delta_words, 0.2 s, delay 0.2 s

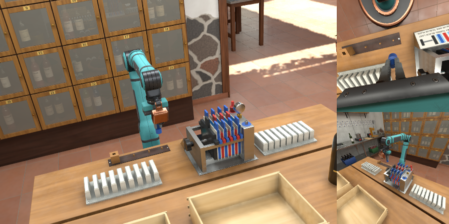R -138 768 1348, -1 100 0, 96 1 27, 12. Base. Camera 1829, -5 46 88, 99 12 0

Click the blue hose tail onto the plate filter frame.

R right 85 up 68 near 26 tipaway 0 close 12 B500500500
